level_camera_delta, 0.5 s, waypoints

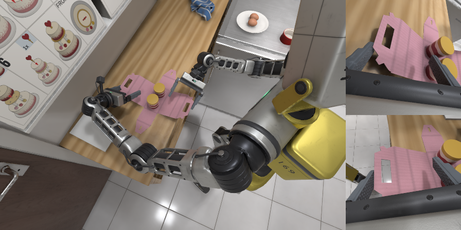R 42 690 356, -49 55 -67, -87 -27 41, 109. L -211 694 413, 49 55 67, 87 -28 -41, 109. Base. Camera 752, 0 93 38, 100 0 0

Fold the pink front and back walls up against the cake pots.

R463442517500499500499 L536440482500499501499 B500500500
